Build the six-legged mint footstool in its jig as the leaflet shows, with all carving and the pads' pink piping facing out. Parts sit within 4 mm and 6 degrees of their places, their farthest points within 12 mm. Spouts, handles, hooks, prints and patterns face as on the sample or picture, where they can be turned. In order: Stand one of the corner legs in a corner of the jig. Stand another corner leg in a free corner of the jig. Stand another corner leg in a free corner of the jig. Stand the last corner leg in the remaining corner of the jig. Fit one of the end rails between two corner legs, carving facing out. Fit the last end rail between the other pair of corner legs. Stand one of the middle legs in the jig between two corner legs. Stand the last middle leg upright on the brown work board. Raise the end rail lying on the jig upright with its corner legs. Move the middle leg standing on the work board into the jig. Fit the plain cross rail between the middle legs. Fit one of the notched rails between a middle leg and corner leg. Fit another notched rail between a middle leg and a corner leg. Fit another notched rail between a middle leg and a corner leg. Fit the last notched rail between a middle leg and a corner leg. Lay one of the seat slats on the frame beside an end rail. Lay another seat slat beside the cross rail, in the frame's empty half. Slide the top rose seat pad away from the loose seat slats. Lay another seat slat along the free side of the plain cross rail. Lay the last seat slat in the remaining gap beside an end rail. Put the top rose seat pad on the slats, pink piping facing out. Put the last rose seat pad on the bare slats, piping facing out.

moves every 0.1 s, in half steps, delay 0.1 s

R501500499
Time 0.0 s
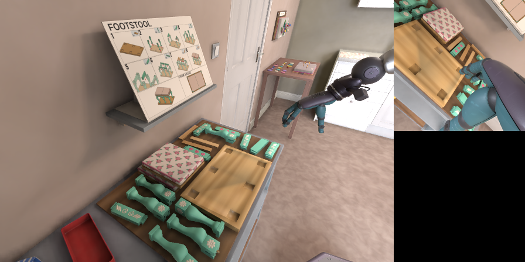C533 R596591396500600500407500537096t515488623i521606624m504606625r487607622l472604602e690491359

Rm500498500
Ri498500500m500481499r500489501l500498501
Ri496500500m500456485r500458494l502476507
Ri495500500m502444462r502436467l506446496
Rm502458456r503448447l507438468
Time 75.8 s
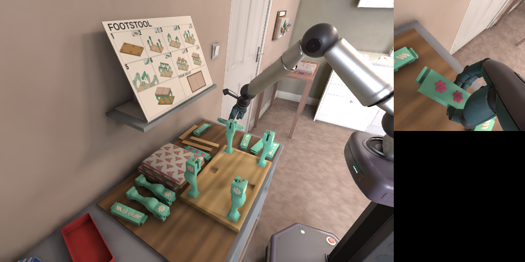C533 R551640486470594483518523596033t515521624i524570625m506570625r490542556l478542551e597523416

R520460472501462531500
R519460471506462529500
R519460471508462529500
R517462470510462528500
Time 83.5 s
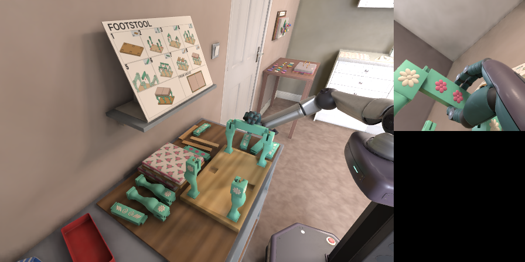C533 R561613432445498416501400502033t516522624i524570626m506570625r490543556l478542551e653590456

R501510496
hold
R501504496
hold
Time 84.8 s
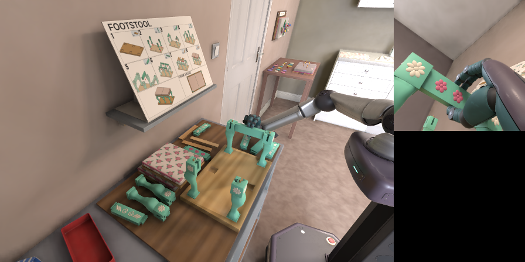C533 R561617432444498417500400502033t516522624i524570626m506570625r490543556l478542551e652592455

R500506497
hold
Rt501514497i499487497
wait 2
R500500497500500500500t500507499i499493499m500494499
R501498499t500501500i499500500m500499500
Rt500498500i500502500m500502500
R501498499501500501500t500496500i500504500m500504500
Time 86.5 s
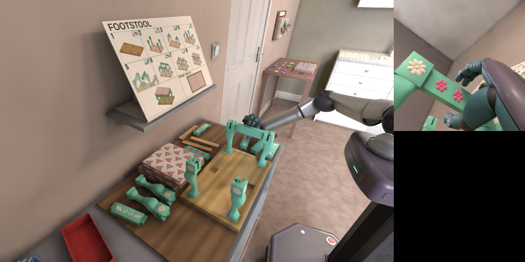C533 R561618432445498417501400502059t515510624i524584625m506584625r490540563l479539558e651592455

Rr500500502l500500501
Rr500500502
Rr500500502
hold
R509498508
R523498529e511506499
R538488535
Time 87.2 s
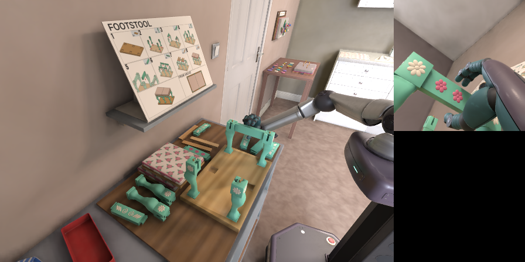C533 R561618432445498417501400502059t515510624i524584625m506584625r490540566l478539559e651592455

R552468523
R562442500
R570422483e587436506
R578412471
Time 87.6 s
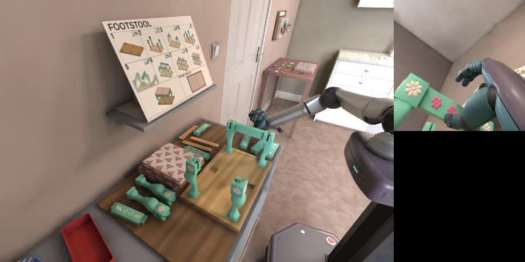C533 R570612436444498417501400502059t515510624i524584625m506584625r490540566l478539559e658589456

R581406465
R581404465e597418486
R579404464
R581404465
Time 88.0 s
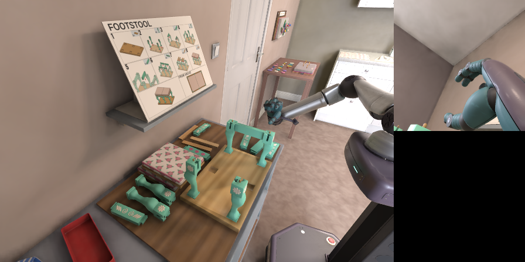C533 R583596432444498417501400502059t515510624i524584625m506584625r490540566l478539559e675575456

R581404465e586416465
R579406464e584420458
R576408464
R569416469
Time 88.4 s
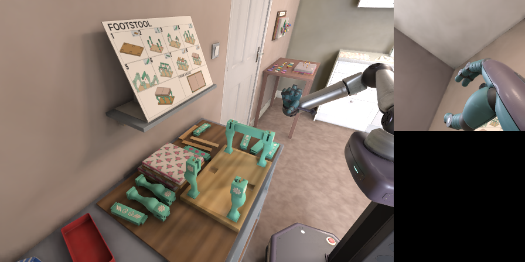C533 R597580426444498417501400501059t515510624i524584625m506584625r490540566l478539559e690561450

R560428473
R543448480
hold
hold
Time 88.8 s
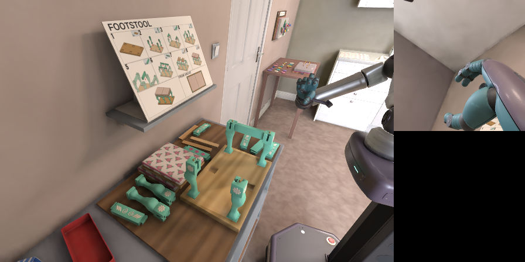C533 R607568422444498417501400501059t515510624i524584625m506584625r490540566l478539559e700549443

hold
hold
B500501500
B501506500
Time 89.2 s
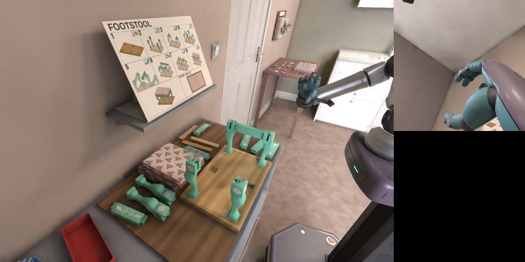C533 R607568422445498417501400502059t515510624i524584625m506584625r490540566l478539559e701548442

B503514500
B505525500
B508535500
B510544499
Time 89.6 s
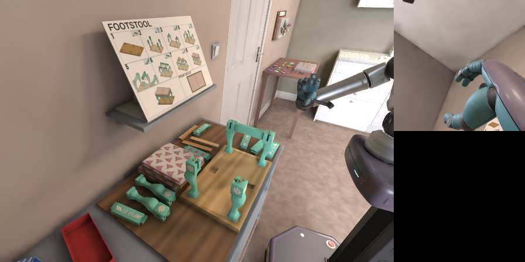C533 R603568416445498417501400502059t515510624i524584625m506584625r490540566l478539559e697548437

B511551499
B512557500
B513561500
B514564499
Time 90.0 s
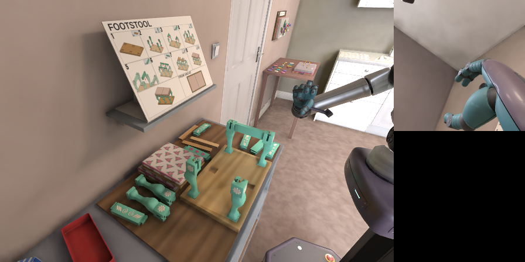C533 R590568395445498417501400502059t515510624i524584625m506584625r490540566l478539559e685548418

B514565499
B513564500
B513561500
B512558500
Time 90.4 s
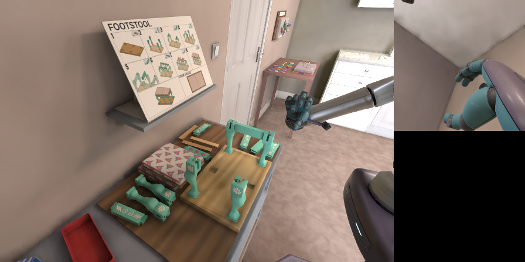C533 R573568371444498417501400502059t515510624i524584625m506584625r490540566l478539559e669548394

B511552499
B510545499
B508537500
B506529500
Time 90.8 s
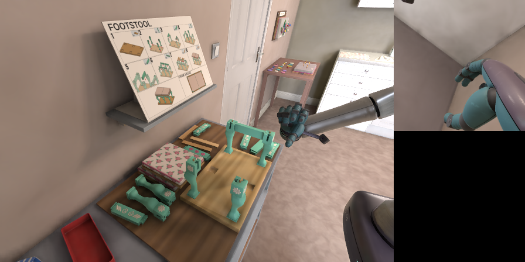C533 R561568352444498417501400502059t515510624i524584625m506584625r490540566l478539559e656548374

B504519500
B502508500
hold
hold
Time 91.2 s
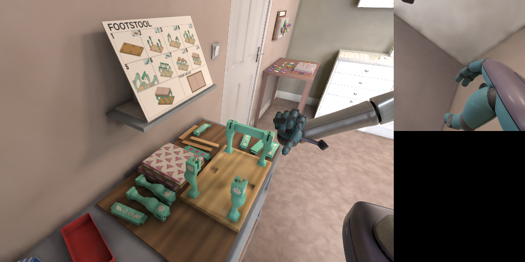C533 R557568346444498417501400502059t515510624i524584625m506584625r490540566l478539559e650548366

hold
hold
hold
hold
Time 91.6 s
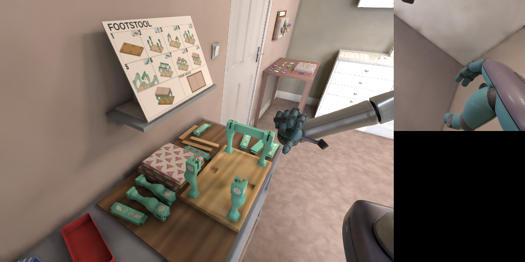C533 R557568347444498417501400502059t515510624i524584625m506584625r490540566l478539559e651548367

hold
R492522515496508496500t500503500i500497500m500497500
R485546535490516493500t500505500i500498500m500498500
R477570552481524491500t500502500i500498500m500498500
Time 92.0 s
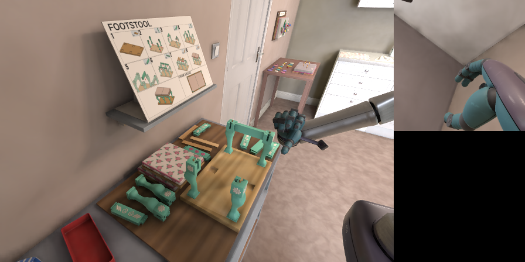C533 R557569347443498418500400502058t515510624i524583625m506583625r490540566l478539559e651548367

R472580561477532490500t500506500i500497500m500497500r500500499e501570514
R466582561475536488500t500499500i500499500m500499500r501500500e509574508
R466578558474538487500r500500501
R466572558474540487500r500500501
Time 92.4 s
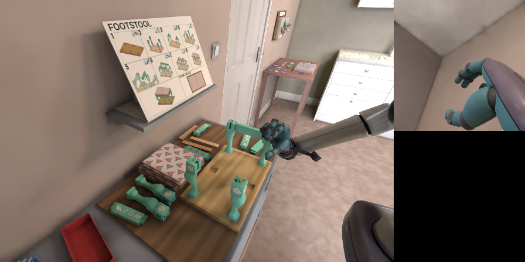C533 R551583359428491431496402517050t515515624i524580625m506580625r490540566l478539559e650559369

R467566557475540488500
R466562555475542488500
R466558555477542487500e490526508
R466556555478542485500
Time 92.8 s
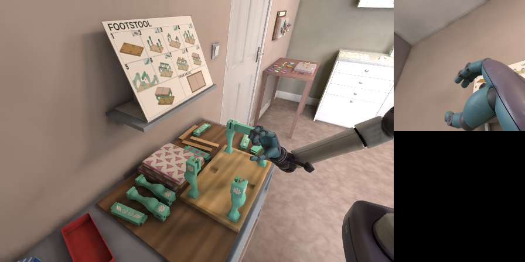C533 R544594370414488451495406533053t515513624i524581625m506581625r490540566l478539559e651569370

R466552555478542485500
R466548555477542484500
R467544554478542483500
R467542554479542481500
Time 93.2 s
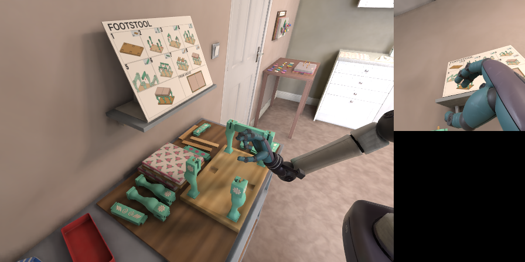C533 R539602379404490472496411545053t515513624i524581625m506581625r490540566l478539559e650574370

R467540554481540480500e489508506
R467536554482540478500e483502509
R467534554482540478500e483504509
R468534555482540475500
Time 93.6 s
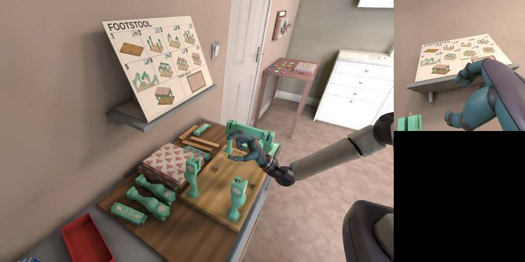C533 R532610391400501499498418557053t515513624i524581625m506581625r490540567l478539559e649576371

R470532554480540474500
R470528551482538472500
R470526551482536472500
R471524549482534472500
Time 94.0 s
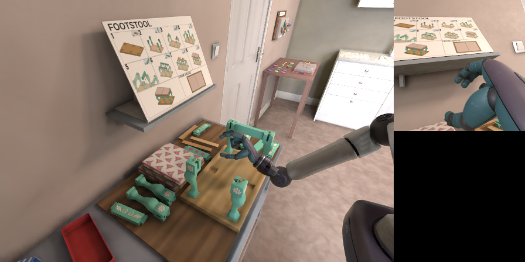C533 R527616402404517521500424565053t515513624i524581625m506581625r490540566l478539559e647578372

R474524546482532472500
R476522544482530472500
R478522542480530474500
R478522539480528474500
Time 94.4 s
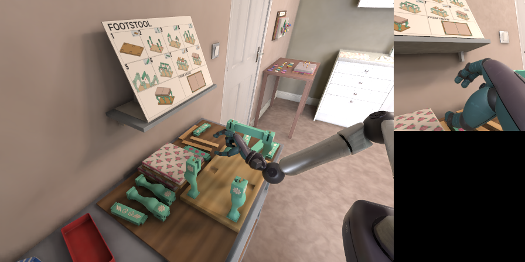C533 R523620410412533534501431572053t515513624i524581625m506581625r490540566l478539559e643577374

R478520539479528473500e454480520
R479520538479528473500e447472522
R479520538476528473500e439468523
R479522538475528471500
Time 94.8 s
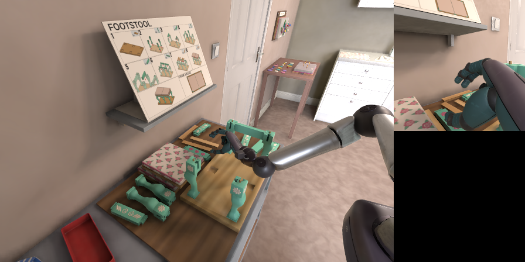C533 R519625417424550542504439579053t515513624i524581625m506581625r490540567l478539559e635574377

R478520536475528471500
R479522535472528472500
R479522535470528473500
R480524533469528474500
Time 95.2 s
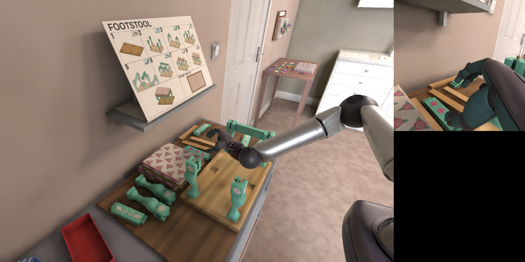C533 R516630425444570544509452587053t515513624i524581625m506581625r490540567l478539559e623567381

R482524532469528474500e428476507
R483524530468528473500e429488506
R483524530466528475500e427490503
R483524528466528477500e428500502
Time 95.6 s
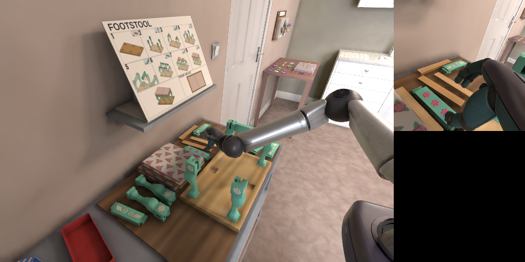C533 R513635430460583539516465592053t515513624i524581625m506581625r490540567l478539559e610563382

R484526526465528479500
R487526523464530480500
R488528522465530482500
R487528520464530483500
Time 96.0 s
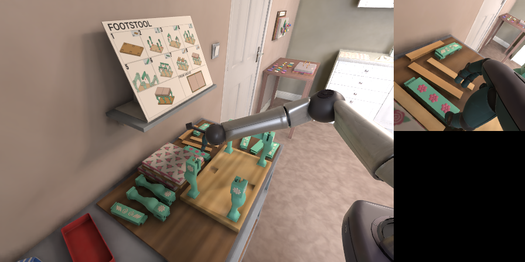C533 R511640435477594526528481594053t515513624i524581625m506581625r490540567l478539559e598563382

R488528519465530485500
R489530515465530485500
R492532512467528486500
R493530507471526490500
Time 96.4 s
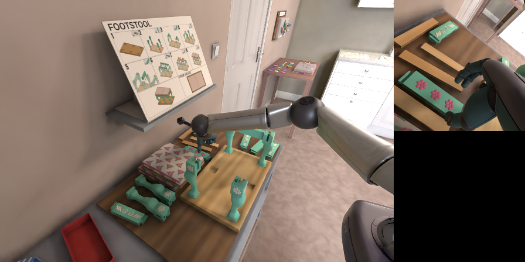C533 R509646438491599506545499589053t515513624i524581625m506581625r490540567l478539559e585568380

R496524504478520491500
R500516500488512495500
R500506500494506497500
hold
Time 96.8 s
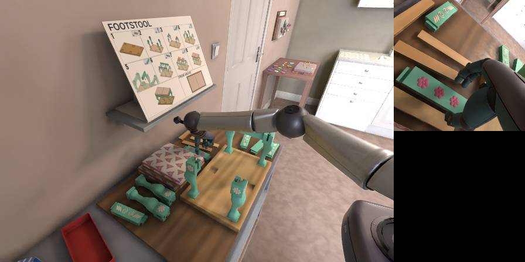C533 R508650438496600495555507583053t515513624i524581625m506581625r490540567l478539559e574574377

R501498499
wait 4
R501496499
hold
R501496499
hold
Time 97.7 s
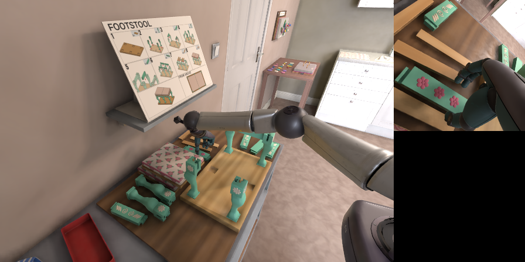C533 R508650439496600494555507583053t515513624i524581625m506581625r490540567l478539559e573574376

hold
R501512496
R501526496
R500536494
R501534496
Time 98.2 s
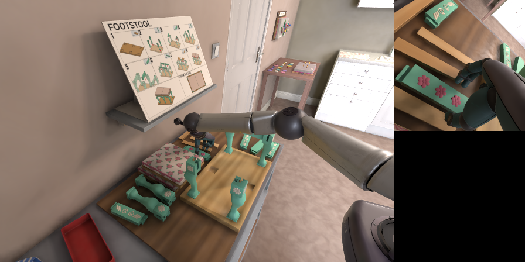C533 R508653438496600494555507583053t515513624i524581625m506581625r490540567l478539559e573575376

R500524497
hold
hold
Rt500506500i500495500m500495500
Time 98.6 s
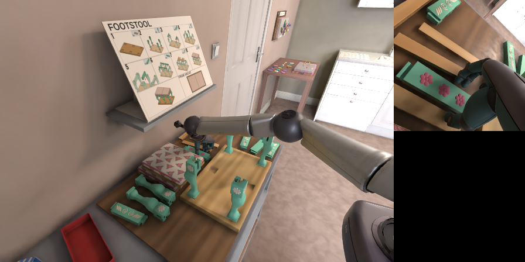C533 R508656438496600494555508583054t515512624i524581625m506581625r490540567l478539559e572577376

R501508496
Ri500495500m500495500
Ri500495500m500495500
Rt501505500i500495500m500495500
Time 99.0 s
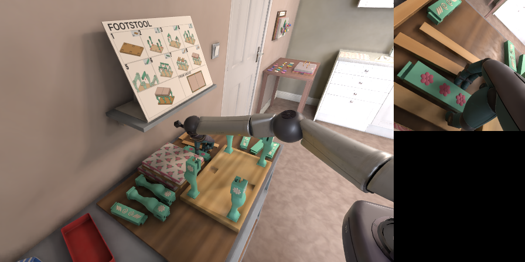C533 R508656438495600493555508583048t514513624i524576625m506576625r490540567l478539559e572578376

Ri500495500m500495500
Rt501500500i500495500m500495500
Ri500495500m500495500
Ri500495500m500495500
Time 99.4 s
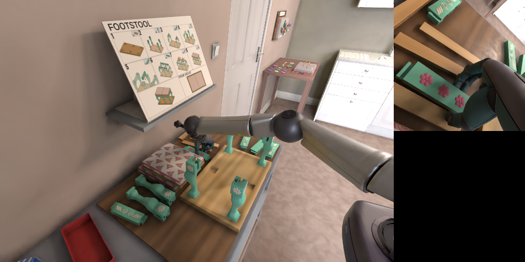C533 R508656438495600493555508583042t514513624i524570625m506570625r490540567l478539559e572578376

Ri500494500m500495500
Ri500494500m500495500
Ri500497500m500495500
Ri500501500m500497500
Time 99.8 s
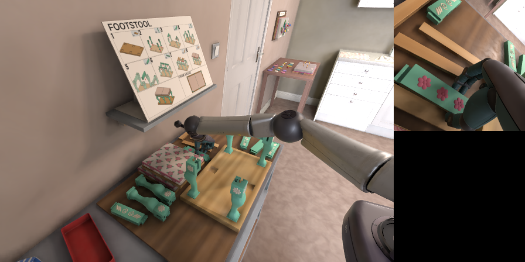C533 R508656438495600493555508583037t515512624i524564626m506564626r490540567l478539559e572578376

Rt501509500i499496499m500498499r500500499
Rt501517499i499493498m500495497r500500497l501500498
Rt502522497i499490497m500493496
Ri499492497r500500497l501501497
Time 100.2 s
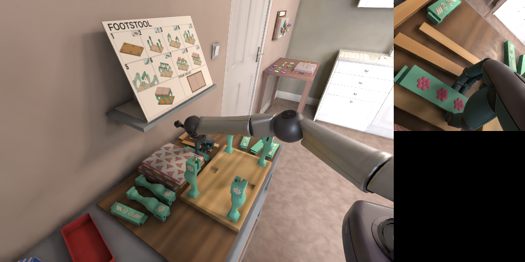C533 R508656438495600493555508583035t515513624i524563625m506563625r490540565l479539558e572578376

Rt502521497i498490497m499491497r500500497
Rr500500497l501500497
Rr500500497l500500498
hold
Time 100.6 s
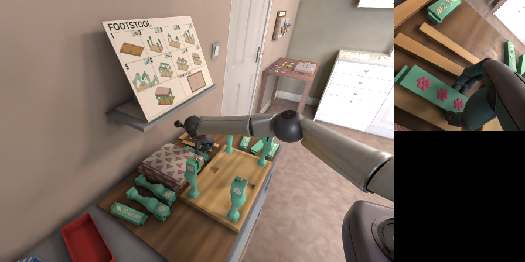C533 R508656438495600493555508583033t514514624i523562625m506562625r490540561l479539555e572578376

Rr500500497l500500498
hold
Rr500501497l500501498
hold
hold
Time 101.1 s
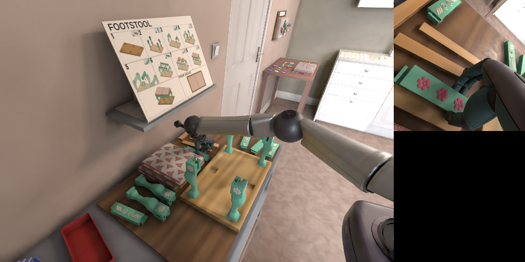C533 R508656438495600493555508583033t514514624i523562625m506562625r490540558l479540552e572578376

Rr499501499l500501499
hold
hold
Rr500502499l500501499
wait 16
Rt501521497m500492497
hold
hold
hold
hold
hold
R501482496
R503462494501502501500
R504456496500512508500
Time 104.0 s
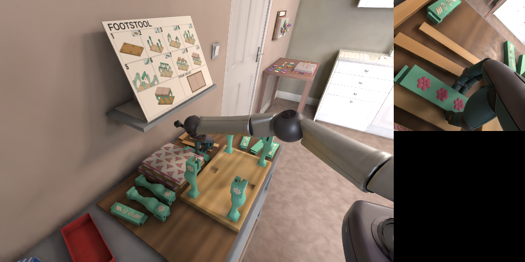C533 R508655438496600493555508583030t514517624i523561625m506561625r490543556l478542551e572577376

R510468495498522517500t502518497i499490498m500491497
R514478491494528524500
R519486488491532527500
R522484485487532529500
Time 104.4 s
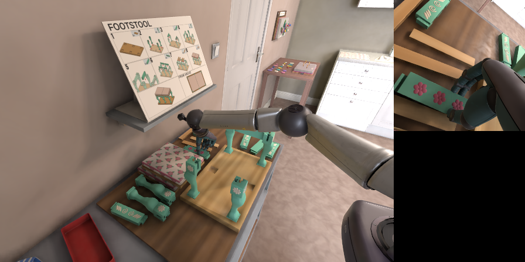C533 R509650437485599493564515575025t513519625i523558626m506559625r490543556l478542551e577574378

R526484480481532529500t503520496e559510516
R529480477480532531500e567506515
R533480473479532529500e576510512
R537476466480532528500
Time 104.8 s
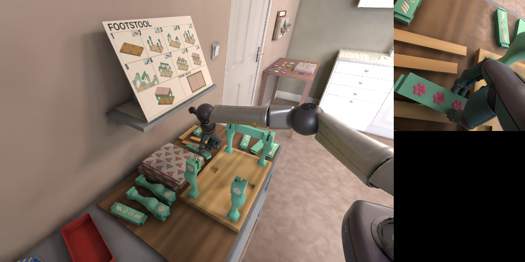C533 R513647434466593488573534559025t513519625i523558626m506559625r490543556l478542551e587574381

R539474460479532526500
R543470456477534525500
R547466451477536522500t504520496m499493497
R551462444478536521500
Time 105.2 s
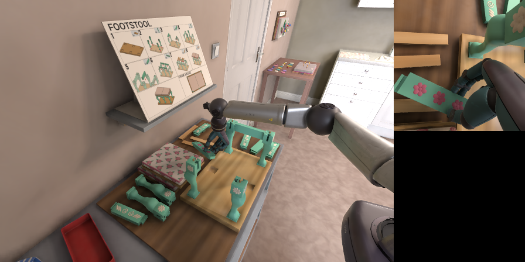C533 R519643428450585485576552539025t514519625i523558626m506559625r490543556l478542551e601575382

R554456438480538516500
R555452434479540511500
R555448431480542507500
R552446428483542501500
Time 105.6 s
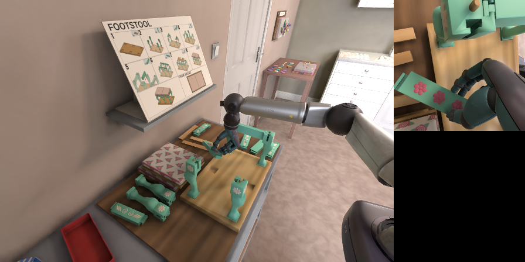C533 R527635418439578488577562514025t515519625i523558626m506559625r490543556l478542551e617575382

R548444427483542495500e550484489
R544444429484542491500
R538444432485544489500
R531446433485544487500
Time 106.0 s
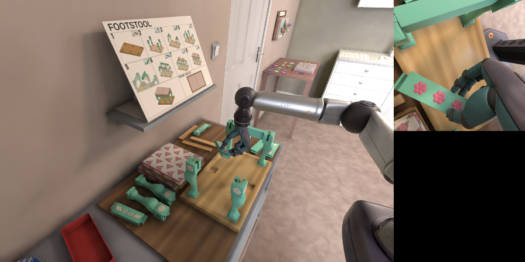C533 R535627408438579495579561491025t515519625i523558626m506559625r490543556l478542551e627572380

R527446435485544487500
R521446438487542485500e507448495
R517448440487542485500e503436494
R510448442489542485500
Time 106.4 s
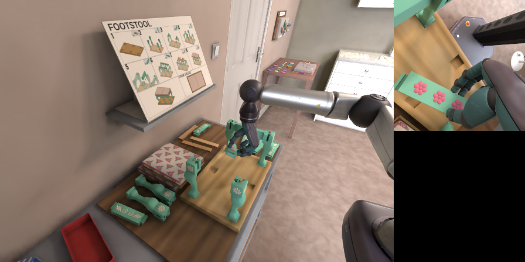C533 R540617396446584505577552463025t515519625i523558626m506559625r490543556l478542551e630566379

R506450443488544486500
R502452448490544488500
R498454452491542489500
R495460458494536492500
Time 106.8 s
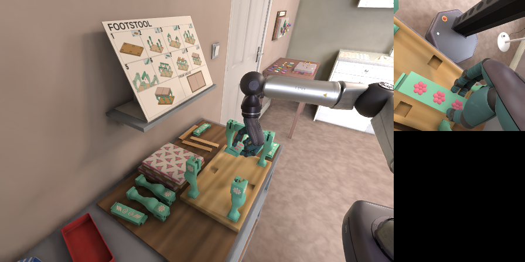C533 R542609388455588512569543441025t515519625i523558626m506559625r490543556l478542551e629556378

R493468466494530495500i499492497m500494498
R495480476497520497500
R498490487
hold
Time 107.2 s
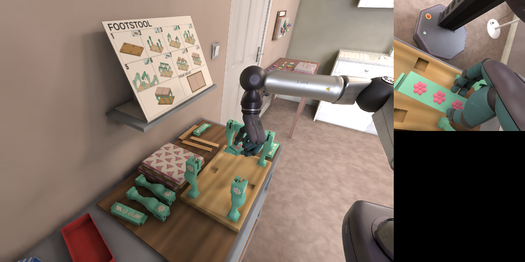C533 R541605383460590517560539430025t515519625i524558626m506559625r490543556l478542551e628552378

hold
hold
R498484490499508501500
R494470483497520500500
R485460472500532500500e498478496
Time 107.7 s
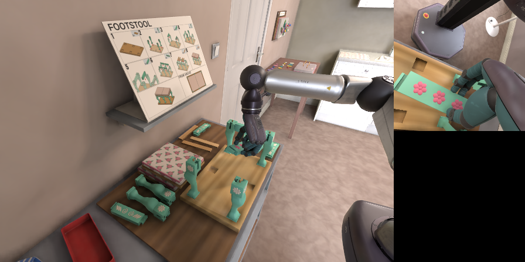C533 R541603382461590518557539427025t515519625i524558626m506559625r490543556l478542551e628552377

R479460464503538500500e493474496
R470464459510542501500e488468495
R467470459514542502500
R463474461519542503500
